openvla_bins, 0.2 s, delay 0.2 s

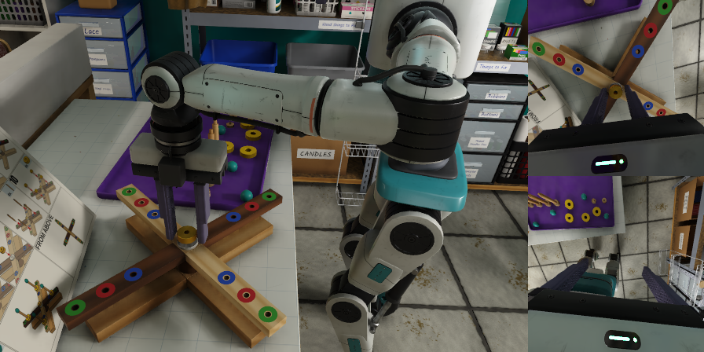R 155 -456 1049, -3 82 57, 30 -54 79, 128. L -125 90 684, -3 82 57, 99 11 -10, 41. Base. Camera 568, 3 -82 -57

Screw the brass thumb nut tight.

128 128 128 128 128 128 255 128 128 128 131 59 80 82 128 128 128
